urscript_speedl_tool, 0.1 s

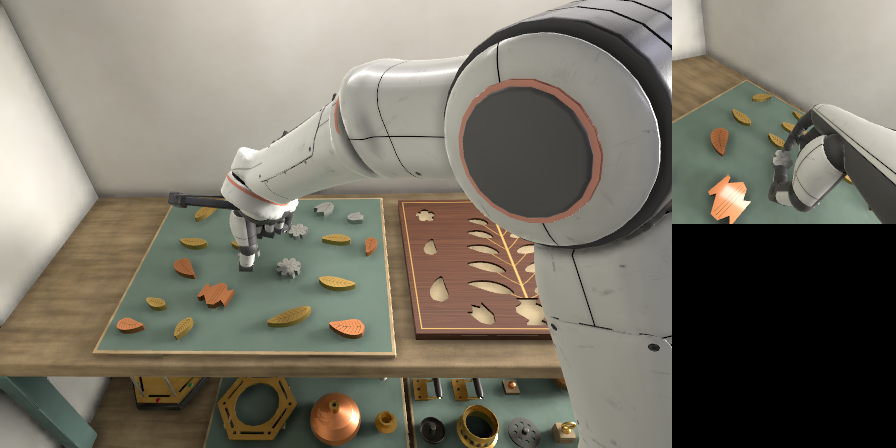R -188 560 585, -20 98 -1, -4 1 100, 18, tips 24 39 155, 24 93 157, 9 63 89, -14 60 80, -31 59 72. Base. Camera 605, -2 65 76, 100 4 0

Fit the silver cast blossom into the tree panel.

speedl(in_tool([-0.241, 0.100, -0.091, -0.09, 0.08, 0.73]), a=5)
rq_move(250)
set_thumb([0.000, 0.000, 0.000])
set_index([0.000, 0.000, 0.000])
set_middle([0.000, 0.000, 0.000])
set_ring([0.000, 0.000, 0.000])
set_little([0.000, 0.000, 0.000])
set_base([0.000, 0.000, 0.00])
